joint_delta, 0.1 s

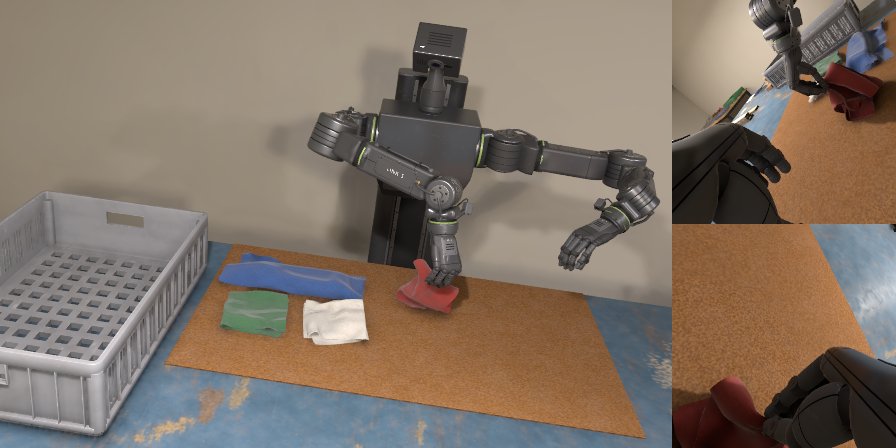R joints 105 8 -106 81 96 -67 42, 520 57 96, -31 -18 -93, 81 46 -36, 0, tips 14 32 104, 19 43 106, 6 41 107, -11 38 102, -23 40 92. L joints 86 89 -81 105 128 -56 -49, 464 343 157, 15 -21 -97, -55 79 -26, 46, tips 12 -10 105, 17 -69 105, 3 -68 105, -11 -69 102, -23 -71 92. Torso joints 620. Base. Camera 1856 -92 807, -91 -6 -41, -11 99 10

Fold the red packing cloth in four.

R478485495447499499482500t502526487i496484492m499490495r500500500l500500500 L500500500500500500500499t500500500i500500500m500500500r500501500l500500500
